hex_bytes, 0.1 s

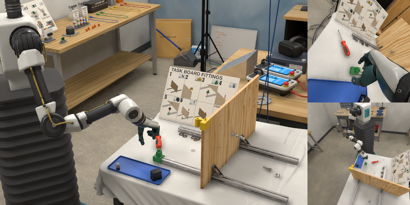R -58 985 1652, 0 100 2, 74 -1 67, 32, tips 15 15 125, 15 80 126, 6 44 74, -10 40 66, -22 39 60. Base. Camera 1853, -1 44 90, 100 3 0

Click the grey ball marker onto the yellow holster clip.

82776F7F57F88098D5C9F80081F800800800800800800800800800800800800800800800800
